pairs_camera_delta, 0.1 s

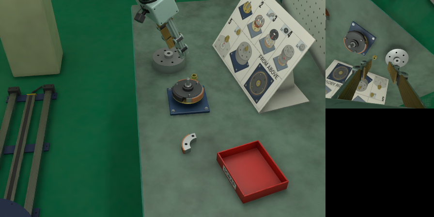R 48 -218 1487, 35 57 75, -53 -54 66, 66. Camera 999, -3 -73 -68

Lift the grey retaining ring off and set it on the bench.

position x=+16 y=+31 z=-45 rotation rx=-5.0 ry=-5.4 rz=+5.3 grip=-14
